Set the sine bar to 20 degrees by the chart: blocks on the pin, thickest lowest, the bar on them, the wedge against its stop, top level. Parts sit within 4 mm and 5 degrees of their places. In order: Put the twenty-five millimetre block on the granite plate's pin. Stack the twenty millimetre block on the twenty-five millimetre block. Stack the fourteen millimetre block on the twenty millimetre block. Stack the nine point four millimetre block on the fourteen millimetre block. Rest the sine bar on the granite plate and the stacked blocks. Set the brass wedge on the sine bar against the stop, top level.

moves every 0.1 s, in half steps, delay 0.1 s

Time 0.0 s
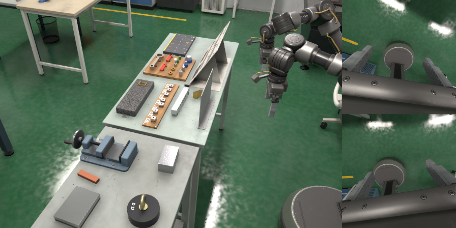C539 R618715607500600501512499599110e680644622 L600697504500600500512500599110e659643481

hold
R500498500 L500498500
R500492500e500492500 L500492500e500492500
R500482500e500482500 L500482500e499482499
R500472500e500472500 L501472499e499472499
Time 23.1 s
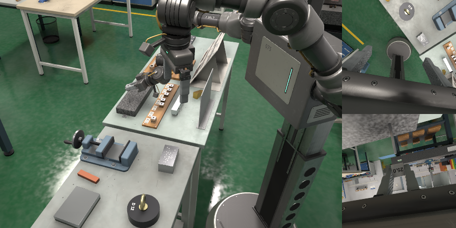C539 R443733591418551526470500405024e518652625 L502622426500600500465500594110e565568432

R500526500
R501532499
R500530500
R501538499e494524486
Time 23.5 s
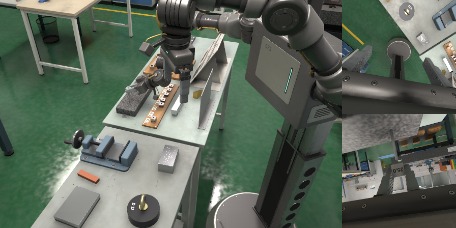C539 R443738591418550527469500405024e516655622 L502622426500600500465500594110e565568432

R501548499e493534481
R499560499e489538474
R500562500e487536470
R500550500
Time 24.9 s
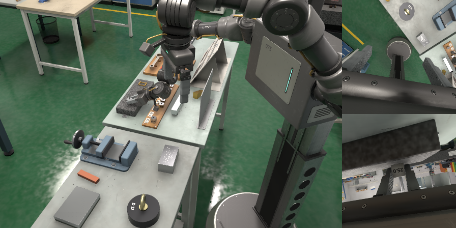C539 R443755591418550527469500405039e513665615 L502622426500600500465500594110e565568432

hold
hold
R503484500
R503458500
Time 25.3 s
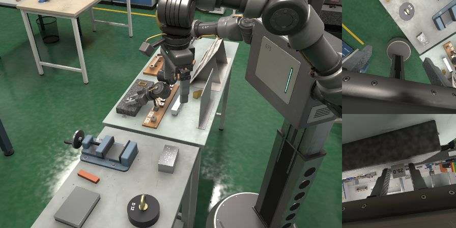C539 R443754591418550527469500405041e513664615 L502622426500600500465500594110e565568432

R507448501504496493500
R516464501510490482500
R526486501517484475500
R530498500520482472500
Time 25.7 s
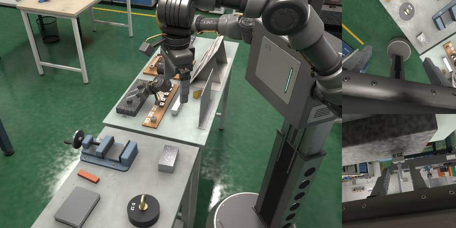C539 R446747591421556525476509403041e516658621 L502622426500600500465500594110e565568432

R530502500520480472500
R530504500518478471500
R531506501517478472500
R531504501517478472500
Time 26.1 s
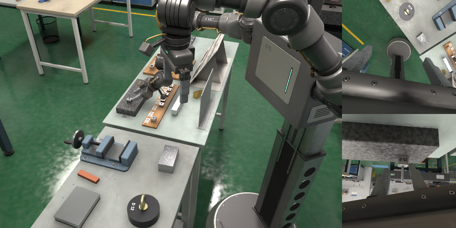C539 R452748591430568522494525403041e518654624 L502622426500600500465500594110e565568432

R531504501517478472500
R530502500514476472500
R530502500513476474500
R530504500513474474500
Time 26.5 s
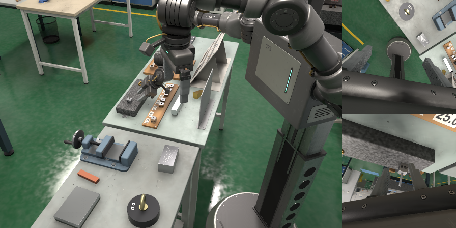C539 R458748591440578519516535408041e518651626 L502622426500600500465500594110e565568432

R530504500513474474500
R531502501511472472500e499484499
R533502500510472474500e499482501
R531502498509472475500e499484501
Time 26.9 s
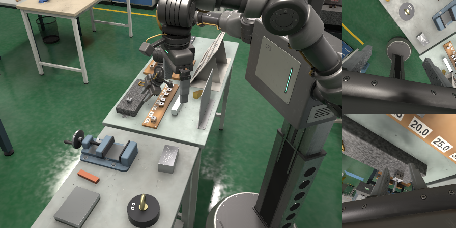C539 R465749591452586515540537416041e518648626 L502622426500600500465500594110e565568432

R531502498509470475500
R531502501507470477500
R531502501506470476500
R533502500506470476500
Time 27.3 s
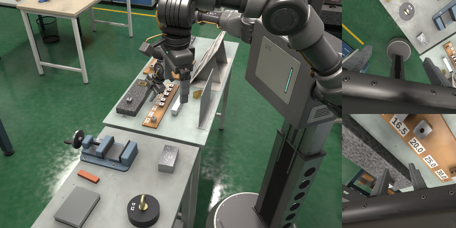C539 R471749591464593511562533429041e519646627 L502622426500600500465500594110e565568432

R531502498503470476500
R531502498502468477500
R530500500502468477500
R533500500500468479500
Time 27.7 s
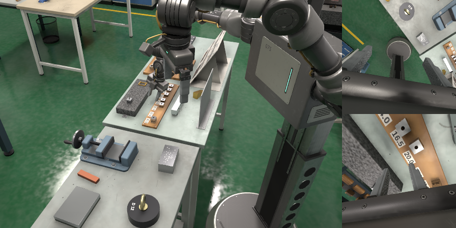C539 R477750591478597507581522446041e519644628 L502622426500600500465500594110e565568432

R533500500500468479500
R533500500497468479500
R530500500497468479500
R530502500496468480500
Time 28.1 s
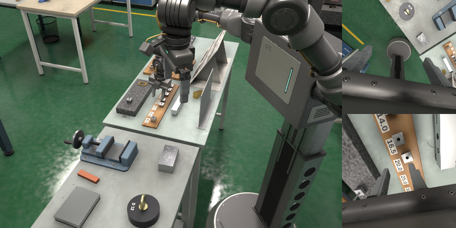C539 R484750591492600502594509466041e520643628 L502622426500600500465500594110e565568432

R525516499496474483500
R516538501498484490500
R507542501498494496500
R501526501
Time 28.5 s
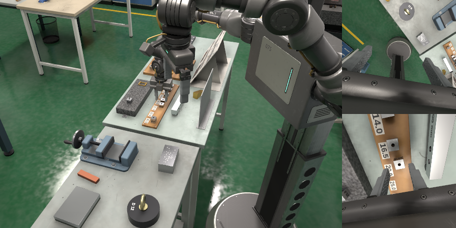C539 R487756591500600500598500479041e518646626 L502622426500600500465500594110e565568432

R500508500500500500500
hold
R501498499
hold
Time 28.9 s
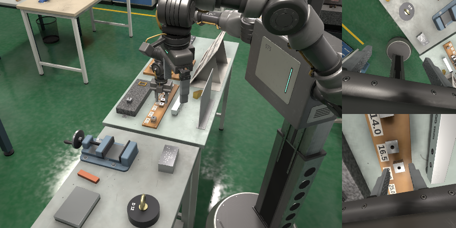C539 R487757591500600500598500479041e518646626 L502622426500600500465500594110e565568432

hold
R499514499e493500493
R500528497 Le500500500
R501534499
R500532500e495524490
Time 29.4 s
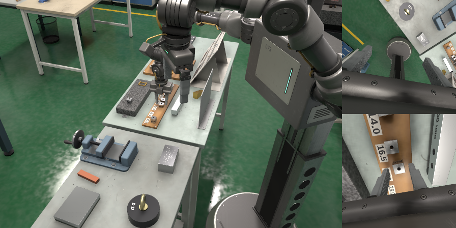C539 R487760591500600500598500478041e516647624 L502622426500600500465500594110e565568432

R500520500
hold
hold
hold
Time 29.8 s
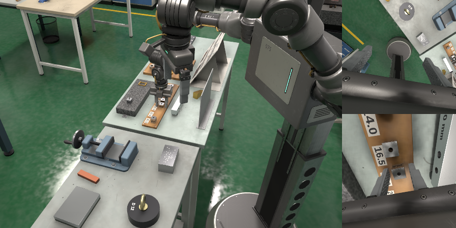C539 R487764591500600500598500479041e516650623 L502622426500600500465500594110e565568432

hold
R500500500500500500460
hold
hold
hold
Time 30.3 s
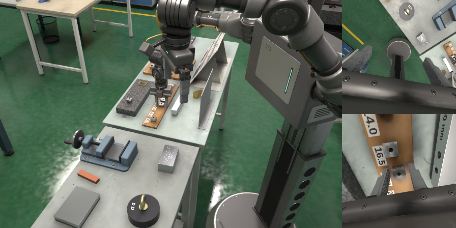C539 R487764591500600500598500479027e516650623 L502622426500600500465500594110e565568432

hold
hold
R500486500
R499462499
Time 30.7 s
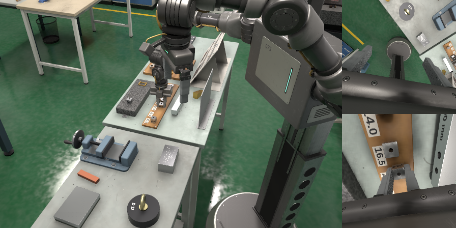C539 R487763591500600500598500479024e516649624 L502622426500600500465500594110e565568432

R479442497500502500500
R446440497500504500500
R418444499500506500500
R404450497501506499500
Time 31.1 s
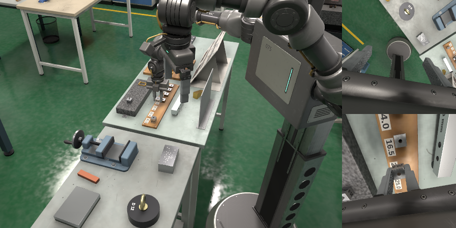C539 R478752591500600500597500476024e515645623 L502622426500600500465500594110e565568432

R399452496501506499500
R401454497500506500500
R402452498500506503500
R405452498501506501500
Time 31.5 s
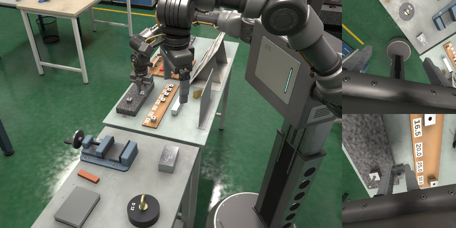C539 R457742590500600500596500472024e506642612 L502622426500600500465500594110e565568432

R419466497
R439488499501502501500
R465504501501502501500
hold
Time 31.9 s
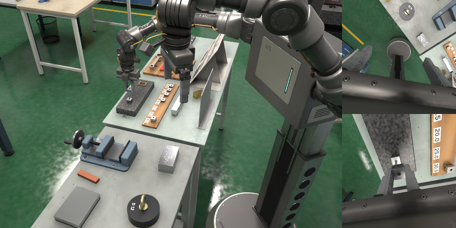C539 R445739590500600500595500470024e499642600 L502622426500600500465500594110e565568432

hold
hold
hold
hold
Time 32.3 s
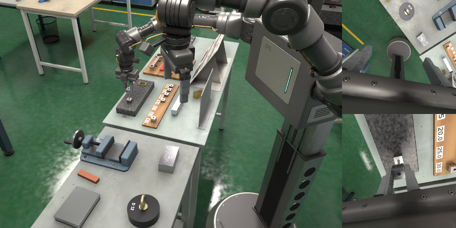C539 R444739590500600500595500470024e499642600 L502622426500600500465500594110e565568432

hold
R499512499499500499504
R500524500497500500500
R501540501
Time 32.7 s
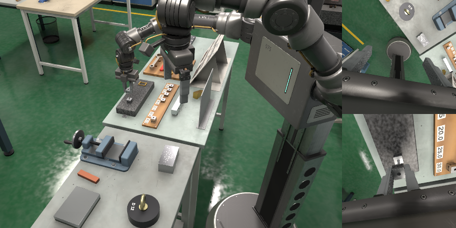C539 R444741590500600500595499470024e499644599 L502622426500600500465500594110e565568432

R500546500
R500544500
R500532500
R500518500
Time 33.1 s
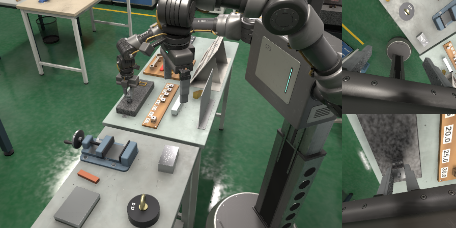C539 R444750590500600499595500469024e498650596 L502622426500600500465500594110e565568432

R501506499
hold
hold
hold
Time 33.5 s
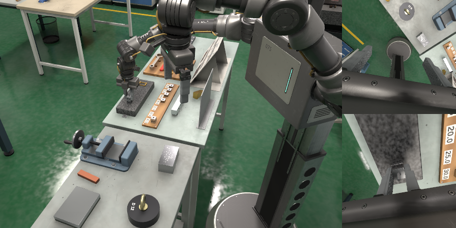C539 R444751590500600499595500470024e498651596 L502622426500600500465500594110e565568432

R500500500500500500517
hold
hold
hold
hold
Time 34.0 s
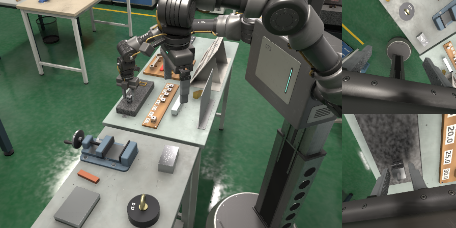C539 R444751590500600499595500470041e498651596 L502622426500600500465500594110e565568432

hold
R500484500
R501458501
R515452519
R541476550
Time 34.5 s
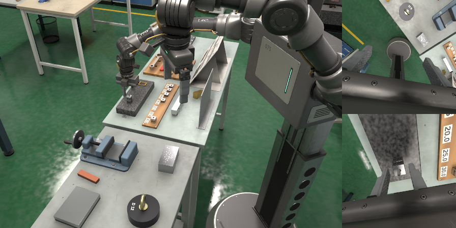C539 R445745591500600499595500470041e500646600 L502622426500600500465500594110e565568432

R564502576
R573516584e551488586
R579522579500498500500
R586524566
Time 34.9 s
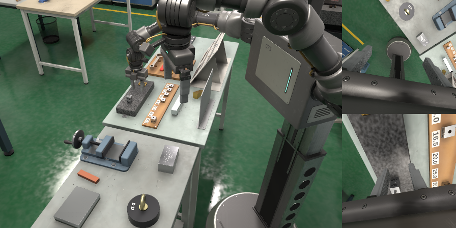C539 R459747607500600499595500470041e510643617 L502622426500600500465500594110e565568432

R595522553
R601522537
R608522524501500499500
R610522515
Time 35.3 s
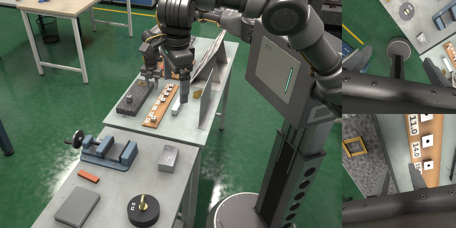C539 R479752616500600500596500470041e524644632 L502622426500600500465500594110e565568432

R592524508
R565530505
R534526501
R513514501
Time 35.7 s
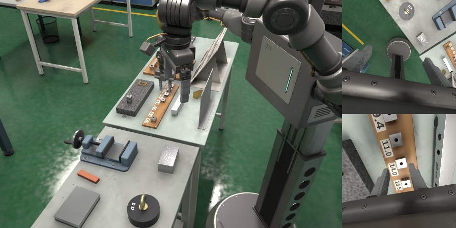C539 R493757617500600500596500470041e532644638 L502622426500600500465500594110e565568432

R503504500
hold
hold
R500512500500498500500
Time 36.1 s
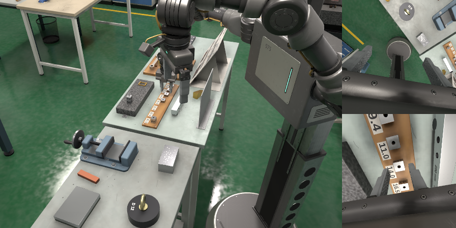C539 R494758617500600500596500471041e532645638 L502622426500600500465500594110e565568432

R500526500
R499532499
R501530499
R501518499
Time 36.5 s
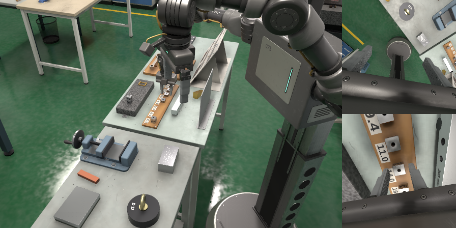C539 R494763617500600500596500471041e530647636 L502622426500600500465500594110e565568432

hold
hold
hold
hold
